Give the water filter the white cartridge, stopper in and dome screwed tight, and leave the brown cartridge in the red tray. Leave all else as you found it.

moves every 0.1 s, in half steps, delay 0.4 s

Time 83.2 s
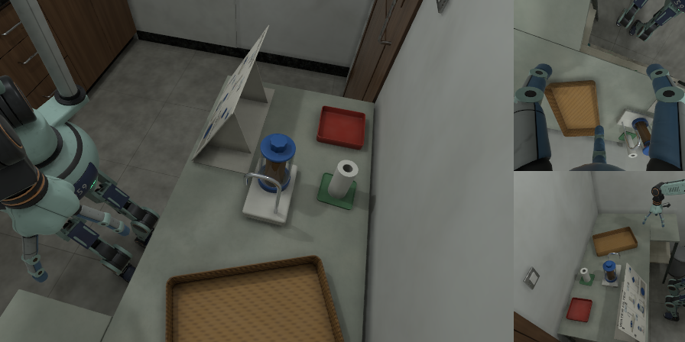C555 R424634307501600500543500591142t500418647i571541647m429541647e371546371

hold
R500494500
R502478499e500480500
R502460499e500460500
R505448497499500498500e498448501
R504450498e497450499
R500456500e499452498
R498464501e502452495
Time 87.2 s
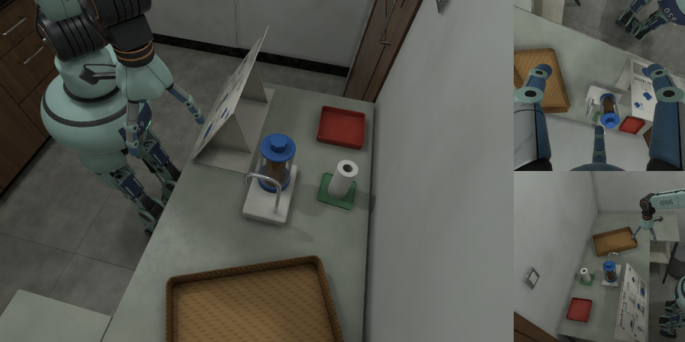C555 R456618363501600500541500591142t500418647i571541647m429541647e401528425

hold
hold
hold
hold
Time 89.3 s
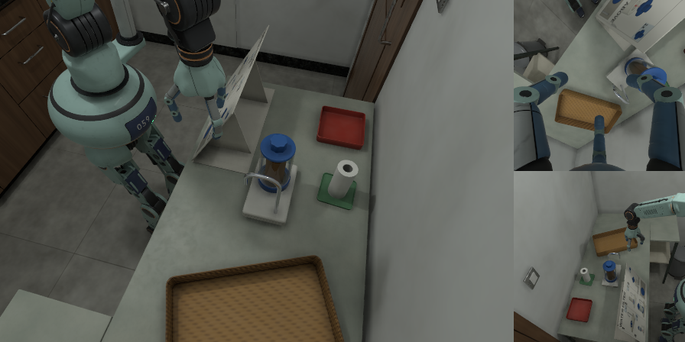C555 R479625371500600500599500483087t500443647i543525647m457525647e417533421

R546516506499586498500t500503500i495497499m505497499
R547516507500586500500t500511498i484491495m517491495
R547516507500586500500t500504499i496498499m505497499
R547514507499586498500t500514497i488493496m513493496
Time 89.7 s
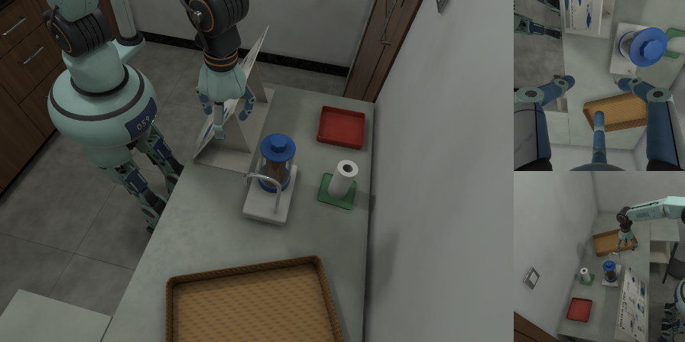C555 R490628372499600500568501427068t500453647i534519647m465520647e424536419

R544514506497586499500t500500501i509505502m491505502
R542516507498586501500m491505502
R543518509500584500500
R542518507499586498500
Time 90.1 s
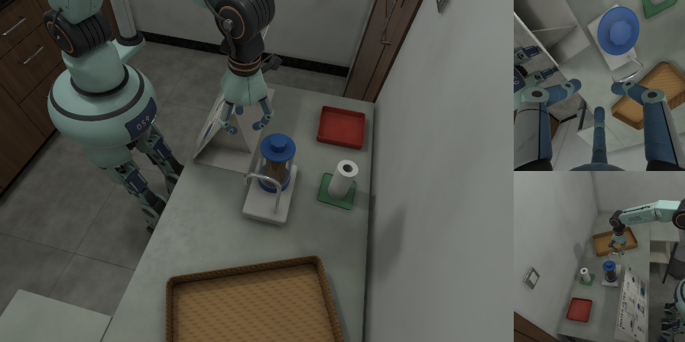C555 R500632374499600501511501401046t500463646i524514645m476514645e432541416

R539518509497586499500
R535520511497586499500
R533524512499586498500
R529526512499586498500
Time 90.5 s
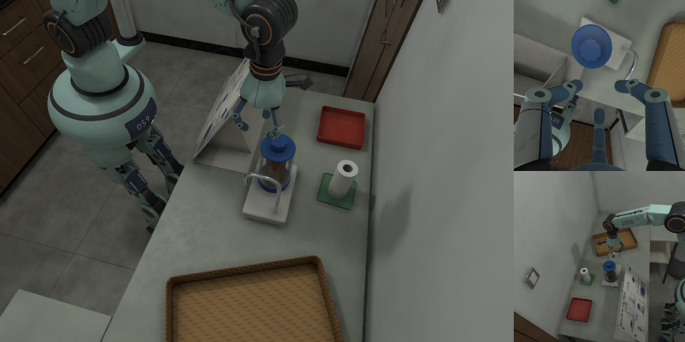C555 R509635375499600501449500414057t500463647i532518646m468518646e439546415

R524528512497582499500
R519530510497580499500
R512528510499568498500
R506522508499550498500
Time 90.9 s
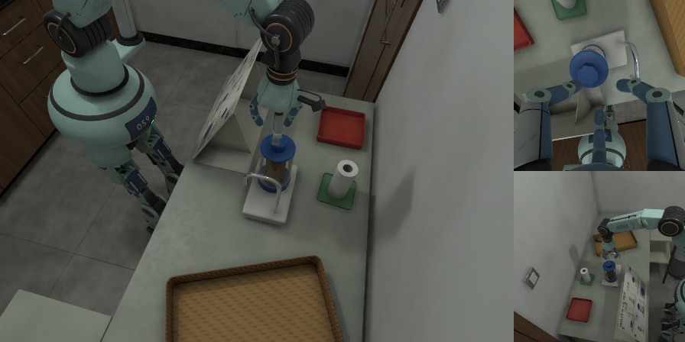C555 R517640378499600501407500464059t500463647i532518646m468519646e445550414

R505512504499528498500
hold
hold
hold
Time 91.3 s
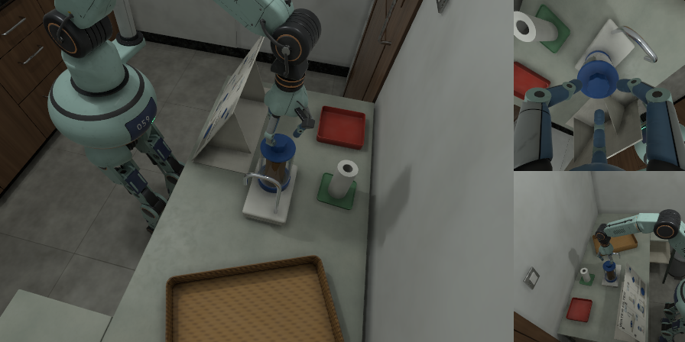C555 R520646380500600500401500517059t500463647i532518646m468519646e447552414

R497508504
R497520506
R497532506
R497536504t500506500i495498500m505497500
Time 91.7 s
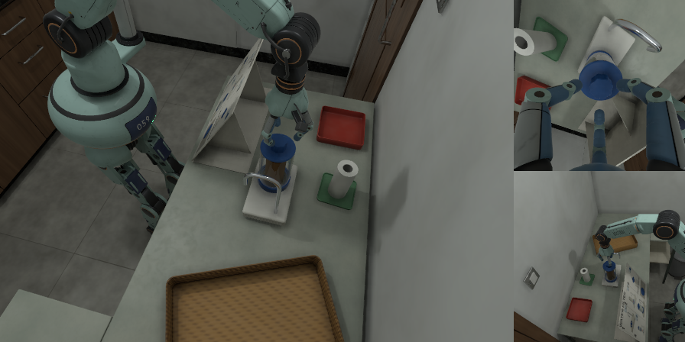C555 R521647380500600500403500525059t500463647i532518646m468519646e448552414

R498534501t500512500i490495500m510494500
R498526501t500512500i490494500m510494500
R500514500t500503499i497498499m504498499
Rt500511495i486492494m514492494
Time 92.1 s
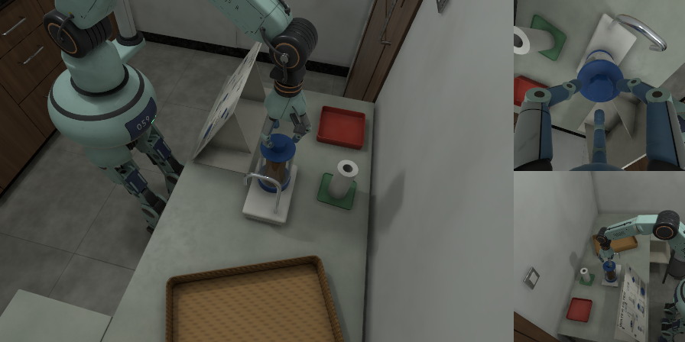C555 R520652381500600500403500525058t500463647i532518646m468519646e449554414

Rt500521490i474485486m526485486
Rt500527487i467481480m532481480
R500500500500496500500
R500500500500472500500
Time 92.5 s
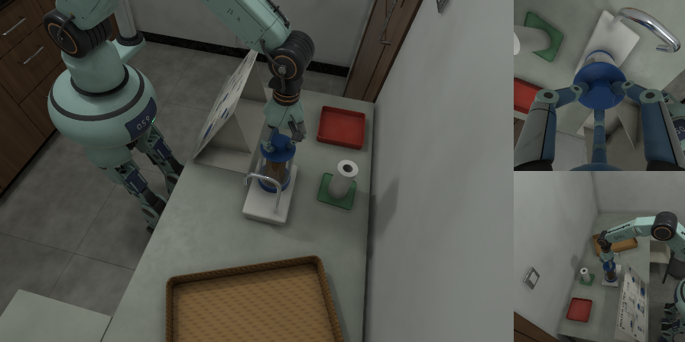C555 R520656382500600500403500525040t500473646i525515646m475514646e450555414

R500500500500446500500
R501500502500420500500i471480481m533485480
R502500504501398502500i475477482m536489480
R500500504501388502500i479475483m539492480
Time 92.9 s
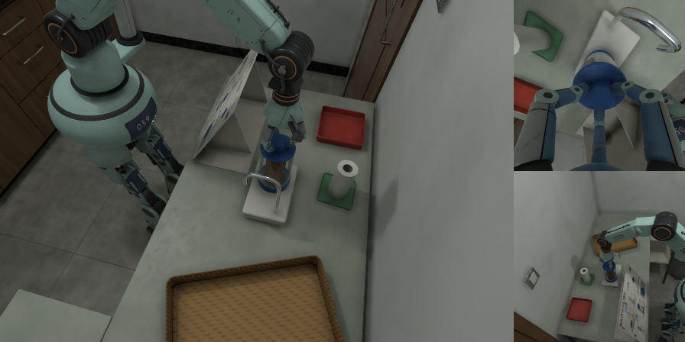C555 R520656381500600500402500521036t500475645i523514645m477512645e450555414

R500498504500386500500
R499500503500388500500i476476482m538489479
R500500500500388500500i472478481m535486480
R502500499500388500500
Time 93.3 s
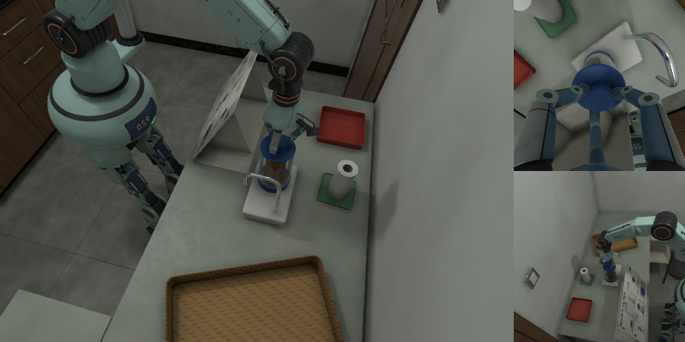C555 R520656381500600500409500459036t500475645i518517645m472508645e450555413

R504500498500390500500
R504500498501388502500
R504500498501388502500
R504500498500390500500
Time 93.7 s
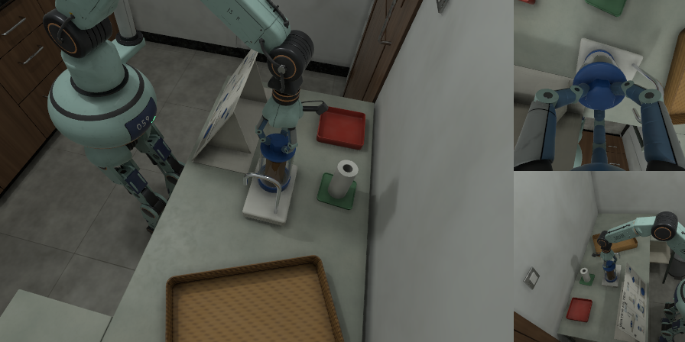C555 R520656382500600500480500402036t500475645i523513645m477513646e449554414

R504500498500388500500
R504500500500388500500
R504500500501390502500
R504500500501390502500
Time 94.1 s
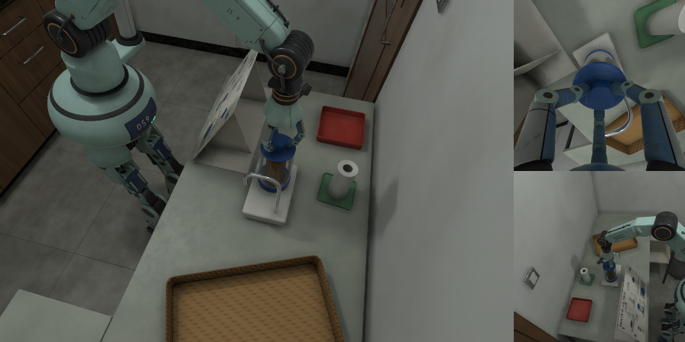C555 R520656382500600500551500414036t500475645i523513645m477513646e449554414

R504500500500390500500
R504500500500388500500
R504500503500390500500
R504500503500388500500
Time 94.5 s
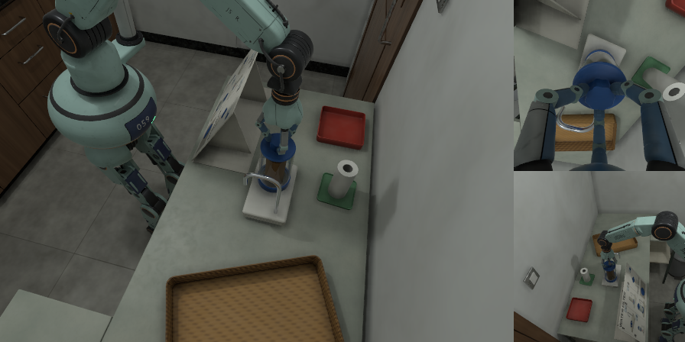C555 R520656381500600500599500490036t500474646i524513645m477513646e449554414

R504500503500390500500
R504500503501390502500i469481480m532486480
R501500502501388502500
R501500502500388500500
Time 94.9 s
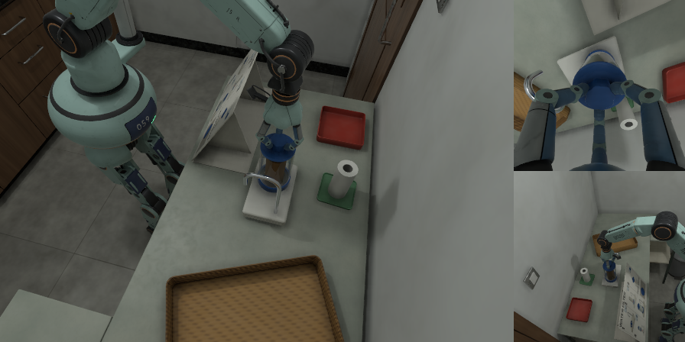C555 R520656381500600500574500567036t500474646i524513645m478513645e449554414

R501500502500390500500
R501500502500390500500
R501500502500392500500
R501500502500410500500
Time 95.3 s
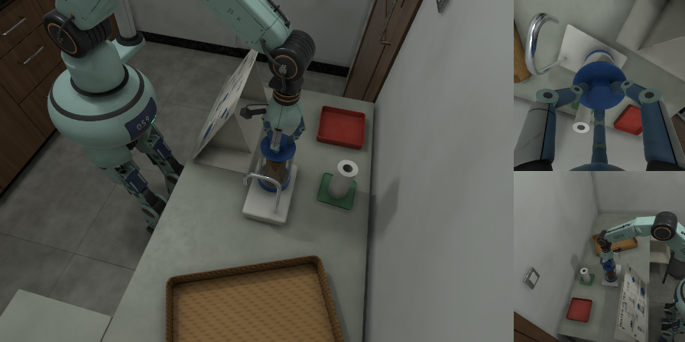C555 R520656381500600500510500599036t500475646i524513645m478513645e449554414

R500500500500432500500t500519491i475485487m524488487
R500500500500460500500t500507498i491494497m509496497
Rt500499500i501500500m499500500
Rt500497500i502501500m498502500
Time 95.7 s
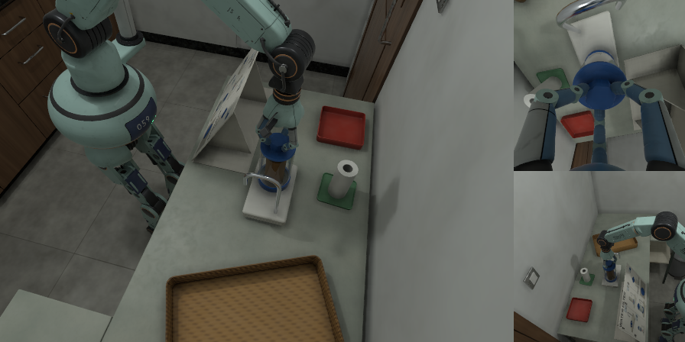C555 R520655382500600500435500576036t500475646i524513645m478513645e449554414

Rt500495500i504502500m496502500
Rt500492500i506504500m493504500
Ri506504500
Ri503502500
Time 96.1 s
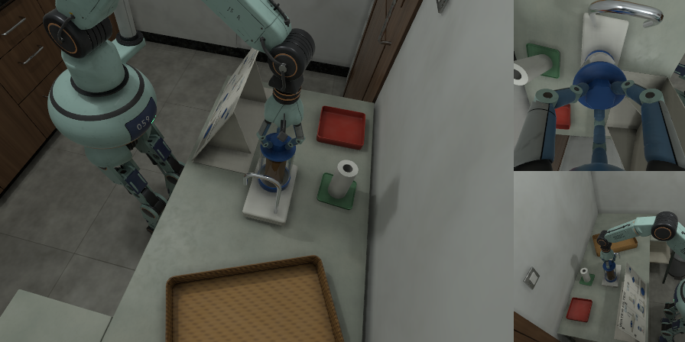C555 R520655382500600500419500558040t500473646i526514646m476514646e449554414

R500498500500504500500
R500498500500526500500m499500501
R500498500500554500500
R500500500500582500500t500500501
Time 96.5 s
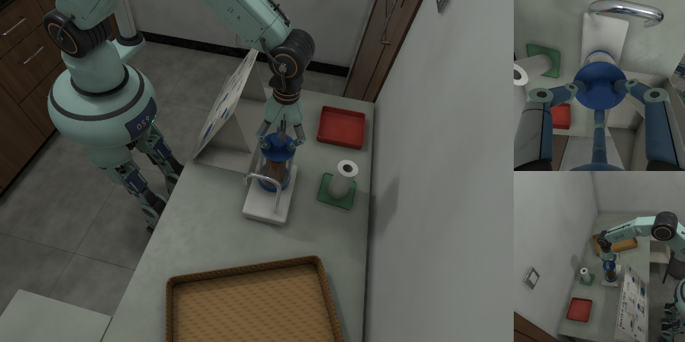C555 R520655382500600500419500558054t500465646i532518646m470517646e449554414

R500500500500602500500
R500500500500608500500
R500500500499608498500
R500500500499610498500
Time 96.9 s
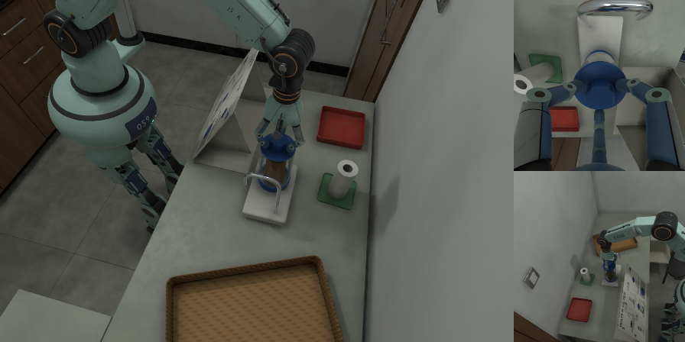C555 R520655382500600500438500579056t500464646i532518646m468518647e449554414

R500500500500610500500
R500500500500610500500
R500500500500610500500
R500500500500610500500
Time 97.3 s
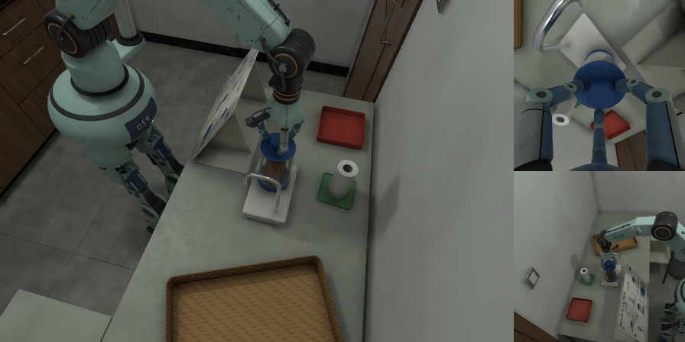C555 R520655382500600500515500599056t500464647i532518646m469518647e449554414

R500500500500610500500
R500500500500610500500
R500500500500610500500
R500500500500610500500
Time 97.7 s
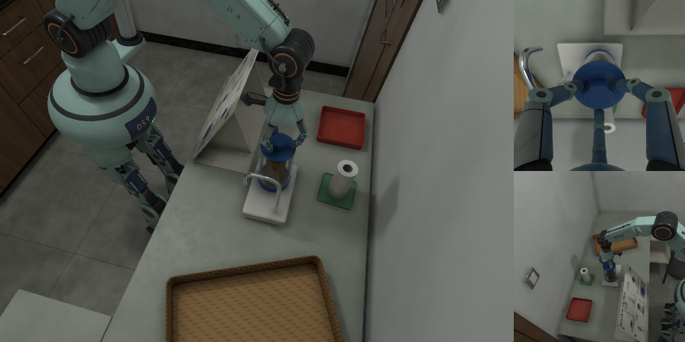C555 R520655382500600500584500555056t500464647i532518646m469518647e449554414

R500500500499610498500
R500500500499610498500
R500500500500610500500
R500500500500612500500
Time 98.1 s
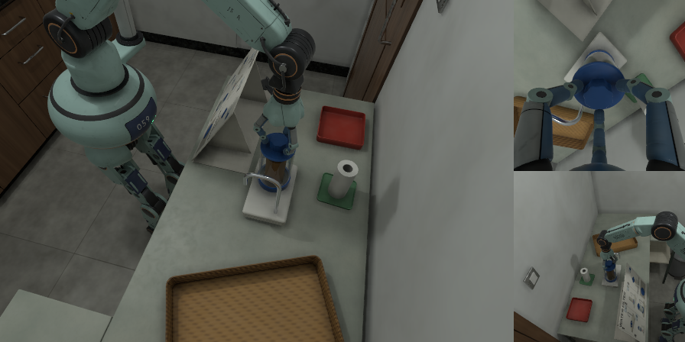C555 R520655382500600500597500475056t500464647i532518646m469518647e449554414

R500500500500608500500
R500500500500608500500
R500500500500610500500
R500500500499612498500
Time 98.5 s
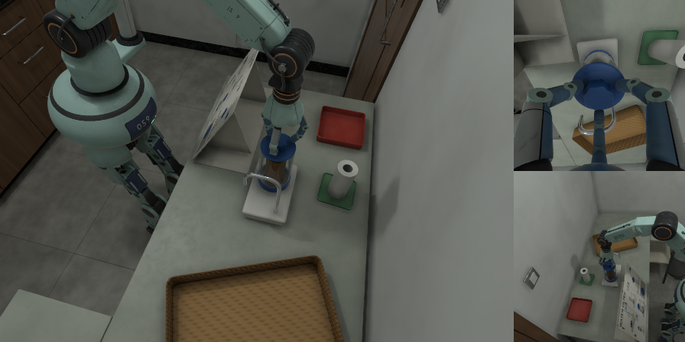C555 R520655382500600500537500407056t500464647i532518646m469518647e449554414

R500500500497610499500
R500500500498610501500
R500500500500608500500
R500500500500610500500
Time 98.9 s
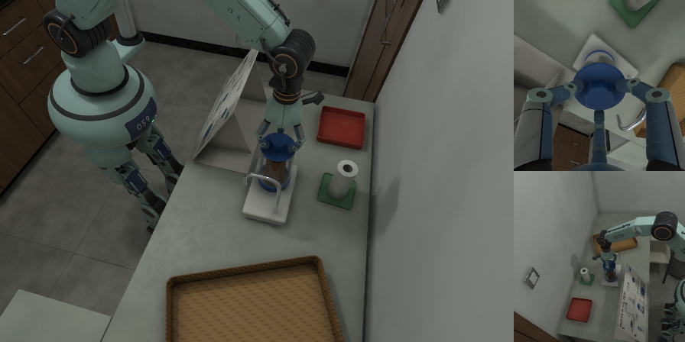C555 R520655382500600500456500410056t500464647i532518646m469518647e449554414

R500500500500608500500t500507500i496498501m506497500
R500502500499590498500t500512500i490495501m511494500
R500502500499570498500t500506500
R500502500500540500500t500505500i495497500m505497500
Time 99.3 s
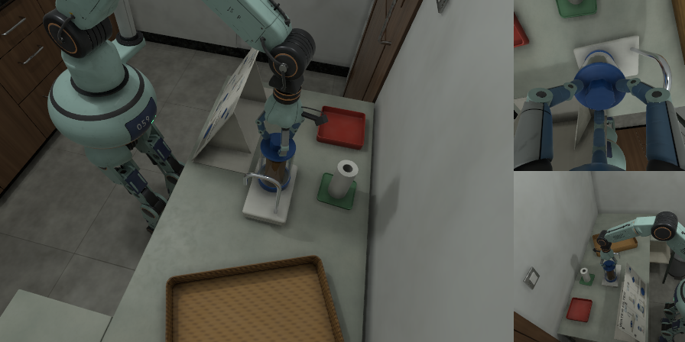C555 R520655382500600500408500462056t500464647i532518646m469518647e449554414

Rt500505498i494497497m506496497
Rt500515494i483492492m516489492
Rt500522490i474487486m525483485
R500500500500496500500t500523490i472486485m527482484
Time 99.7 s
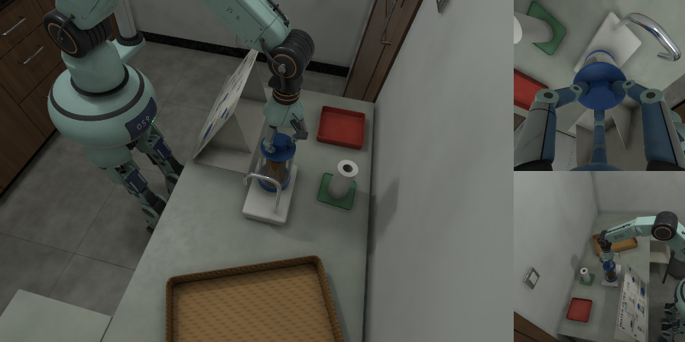C555 R520655382501600500402501522041t500473647i526514648m476515648e449554414

R500498500500474500500t500524488i470485483m529481482
R500498500500446500500i470484483
R500498500500418500500
R500498500500398500500t500523489i472483484
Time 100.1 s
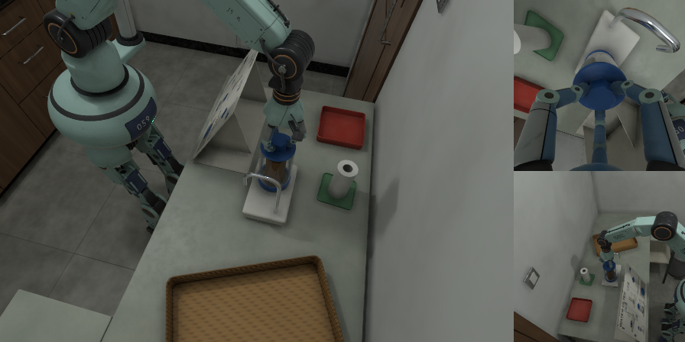C555 R520656382500600500403500523037t500475646i524513646m477514647e449554414

R500498500500392500500
R500498500500390500500
R500498500500390500500
R501498497500390500500
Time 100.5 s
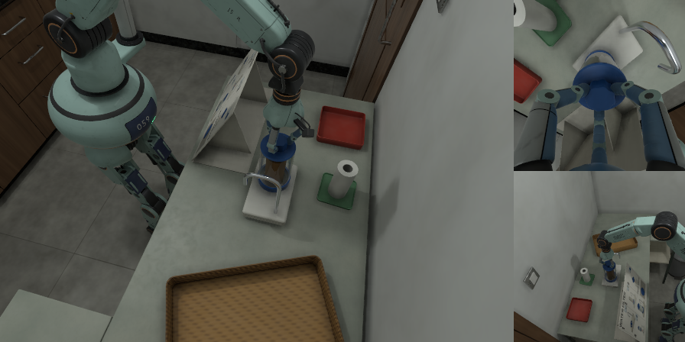C555 R520656382500600500403500476037t500475646i523514646m476513647e449554414

R501498497500388500500
R502498499500390500500i473483484m530484482
R502498499500390500500
R502498499500390500500
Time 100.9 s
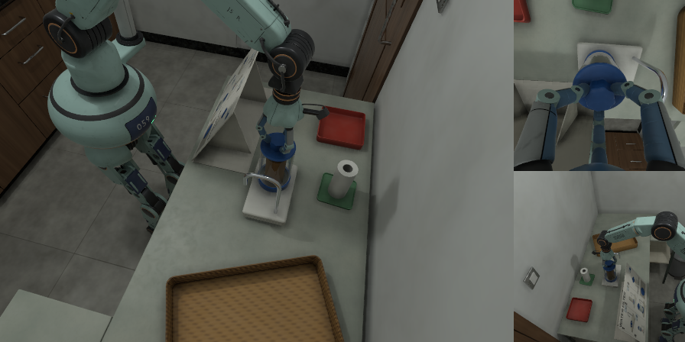C555 R520656382500600500452500412037t500475646i523514646m476513647e449554414

R504498498500388500500t500523489i474483485m530484483
R504498498500388500500
R504498498500390500500
R504498498500390500500
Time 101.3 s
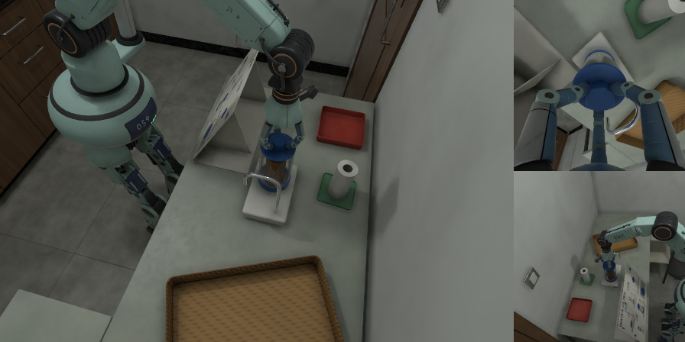C555 R520655382500600500532500405037t500475646i523514646m476513647e449554414

R504498498500388500500m531485482
R504498500500390500500
R504498500500390500500
R504498500500390500500
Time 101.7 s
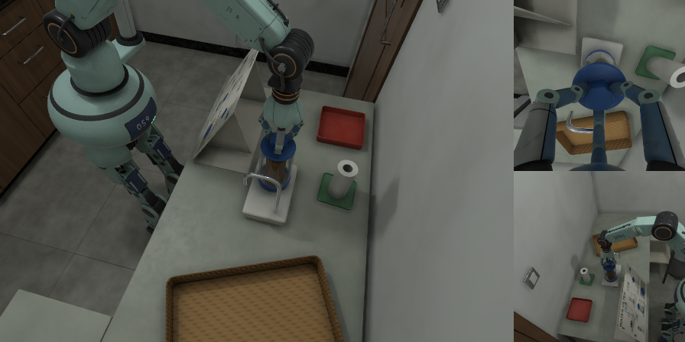C555 R520655382500600500592500461037t500474646i523513646m476512647e449554414

R503498501500390500500
R503498501500390500500
R503498501501390502500
R503498501501390502500
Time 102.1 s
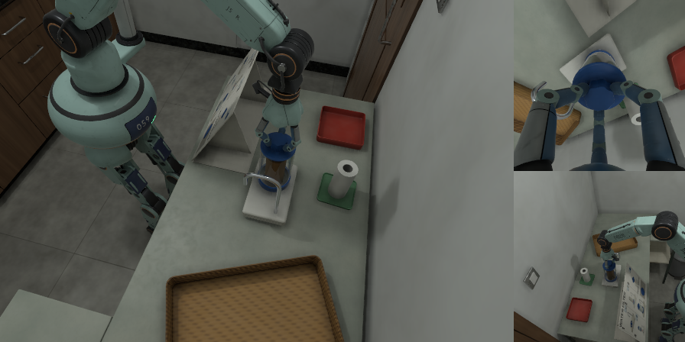C555 R520655381500600500591500541037t500474646i524513646m477513646e449554414

R503498501500390500500
R501498502500388500500
R501498502500388500500i472484484m529483483
R501498502500392500500
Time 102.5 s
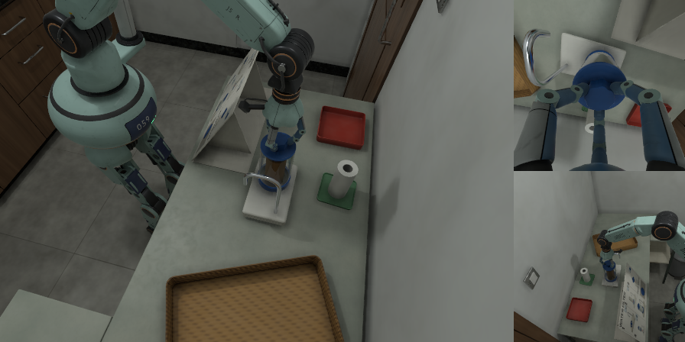C555 R520655381500600500521500598037t500475646i524513646m477513646e449554414

R501498502500410500500
R501498502500432500500t500518492i479488489m522487488
R501498502500462500500t500506498i492496497m508495497
Rt500499500i501500500m499501500
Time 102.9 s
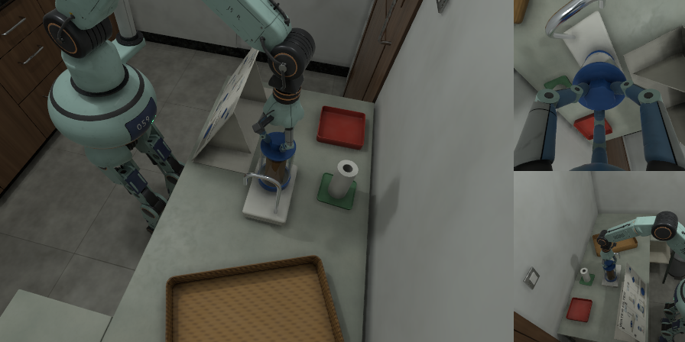C555 R520655381500600500450500586037t500475646i524513646m477513646e449554414

R500498500500498500500t500497500i502501500m497502500
Rt500495500i504502500m496502500
Rt500491500i507504500m493504500
hold
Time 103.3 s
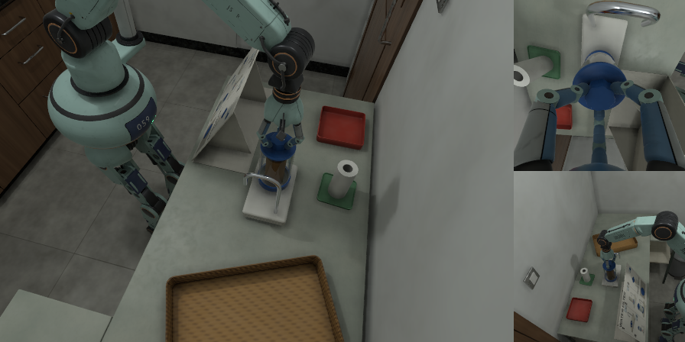C555 R520655382500600500419500559038t500474647i525514647m476513647e449554414

Rt500496500i503502500m497502500
Rm499501500
Ri499500500
R500500500500504500500
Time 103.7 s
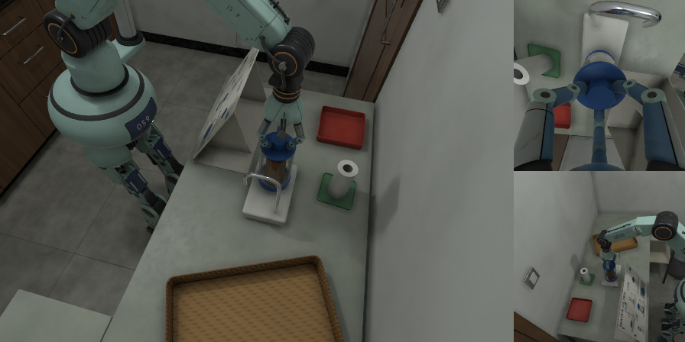C555 R520654382500600500419500558052t500466647i530517647m471517647e449554414

R500498500500526500500
R500498500500554500500
R500498500500582500500
R500500500500602500500
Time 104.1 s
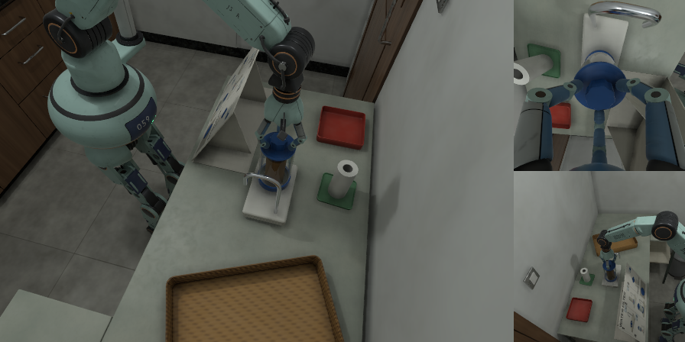C555 R520654382500600500420500559056t500464647i532518647m469518647e449554414

R500500500500608500500
R500500500500608500500
R500500500500610500500
R500500500500610500500
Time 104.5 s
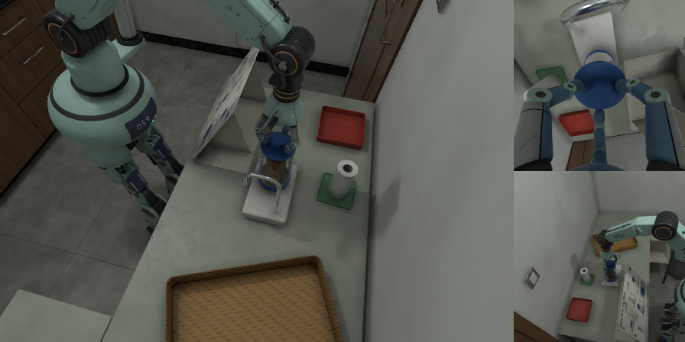C555 R520654382500600500474500597056t500464647i531518647m469518647e449554414

R502500499499612498500
R502500499499610498500
R500500500500610500500
R500500500500610500500
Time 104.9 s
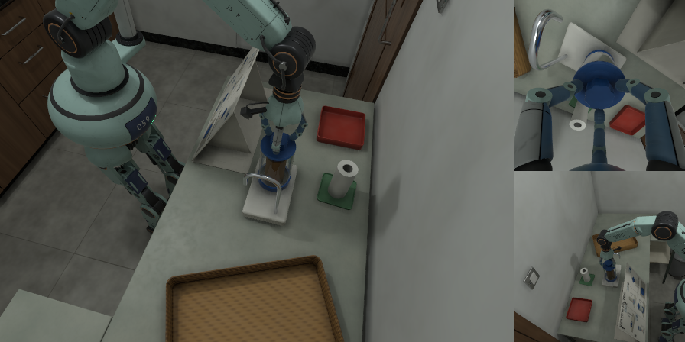C555 R520654382500600500545500589056t500464647i531518647m469518647e449554414

R500500500500610500500
R500500500500610500500
R500500500500612500500
R500500500500610500500
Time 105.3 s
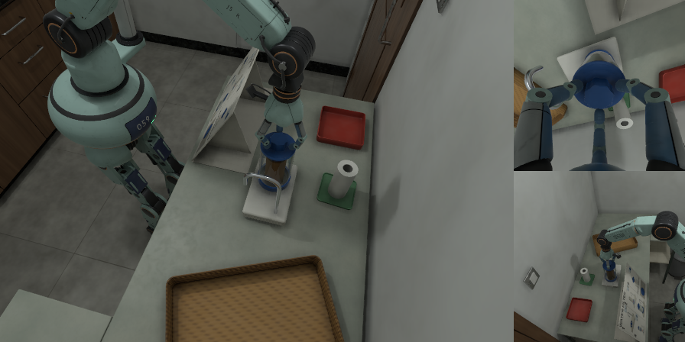C555 R520654381500600500596500527056t500464647i531518647m469518647e449554414

R500500500500610500500
R500500500500610500500
R500500500499608498500
R500500500499610498500
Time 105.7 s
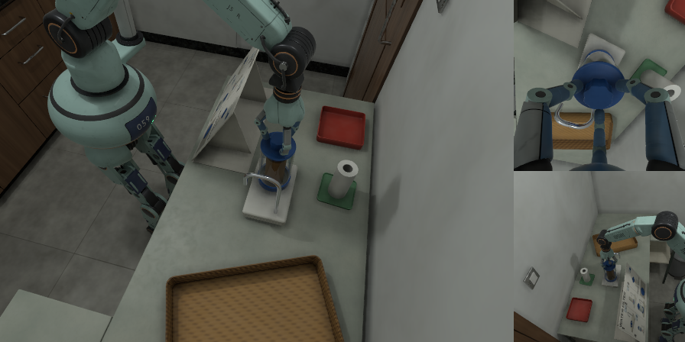C555 R520654381500600500578500438056t500464647i531518647m469518647e449554414

R500500500500610500500
R500500500500610500500
R500500500500612500500
R500500500498610501500
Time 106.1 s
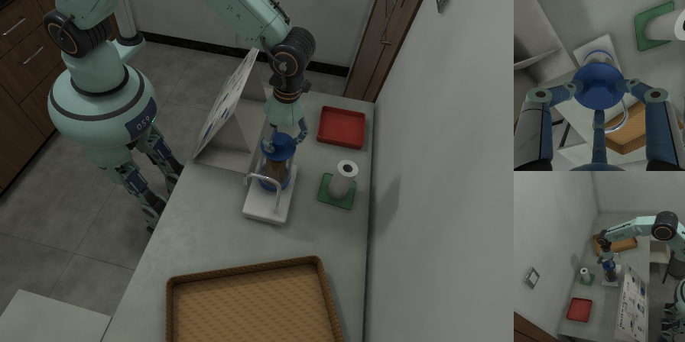C555 R520654382500600500517500401056t500464647i531518647m469518647e449554414

R500500500498608501500
R500500500499610498500
R498500501499612498500
R498502501500606500500t500506500i494497500m505497500
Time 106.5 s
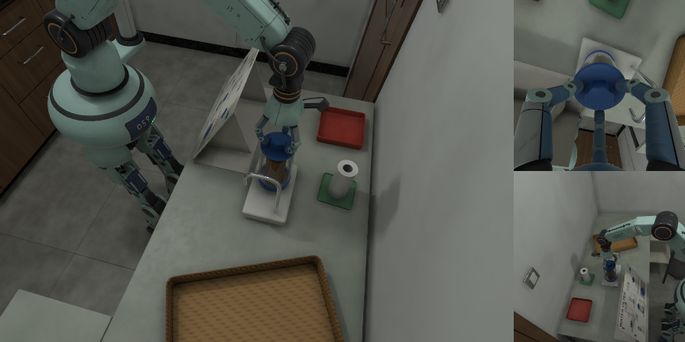C555 R520654381500600500431500427056t500464647i531518647m469518647e449554414

R500502500500590500500t500503499i496498499m504498499
R502502499500570500500t500512497i485491495m515491495
R500500500500538500500t500505500i496497500m504497500
R500500500i502501501m499500501
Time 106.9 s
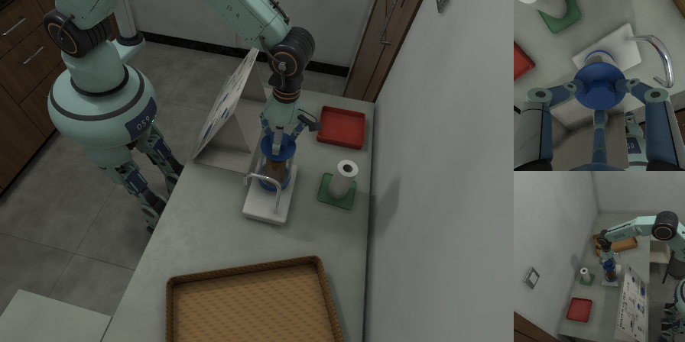C555 R520654382500600500400500491054t500465647i530518647m470518647e449554414

Rt500502500i495498499m505497499
Rt500513494i480490491m519489491
R500502500500496500500t500522489i469483482m530482482
R500500500500474500500t500524488i467482480m532482480
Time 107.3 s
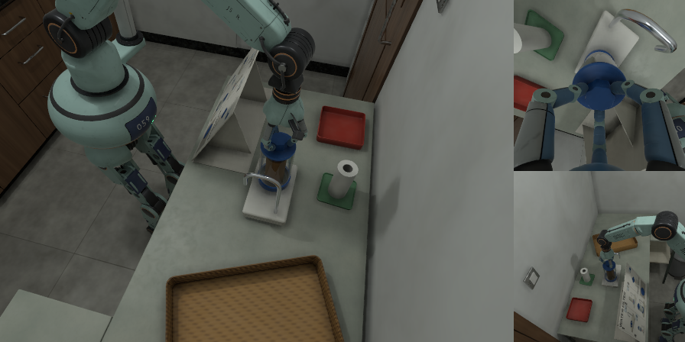C555 R520654381500600500403500524041t500472646i526514646m475515646e449554414

R500498500500446500500t500523489i468483480
R501498502500418500500
R501498502500400500500
R500498500500392500500
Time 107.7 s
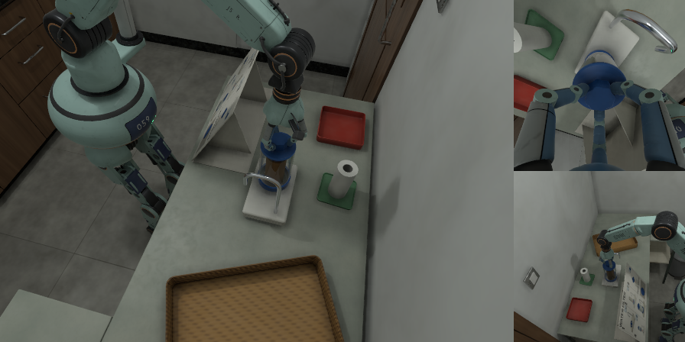C555 R520655381500600500401500515036t500475645i523513645m476513645e449554414

R500498500500390500500
R500498500500388500500
R500498500500388500500
R502498499500388500500
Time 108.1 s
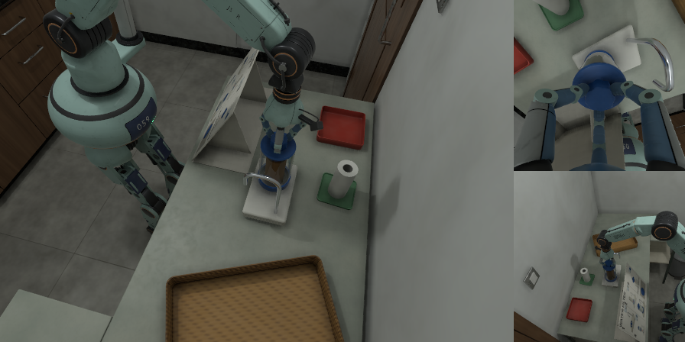C555 R520655382500600500414500448036t500475645i523513645m476513645e449554414

R502498499501390502500
R502498499501390502500i470482481m533485480
R502498499500390500500
R502498499502390499500
